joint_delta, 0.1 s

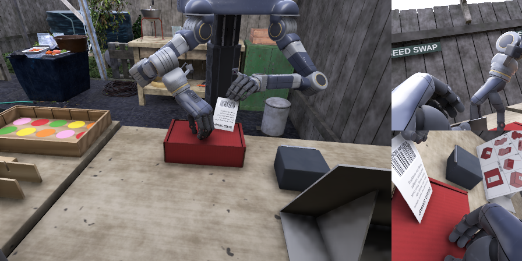R joints 71 61 -68 87 82 -79 -38, 497 -325 91, -1 1 -100, 71 70 0, 19, tips 15 30 125, 21 64 125, 4 64 125, -13 65 121, -27 68 109. L joints 20 43 -98 102 125 36 -65, 420 -194 167, 41 -79 -46, -56 18 -81, 16, tips 18 -32 124, 21 -63 125, 4 -63 125, -12 -63 122, -27 -65 109. Torso joints 508. Base. Camera 1088 -517 445, -83 25 -49, 28 96 2

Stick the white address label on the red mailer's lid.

R500497497496498500496503t500498500i499502500m500501500l500501500 L585510459546508475496501t499500500i500500500m500500500r500501500l500500500 B500500500
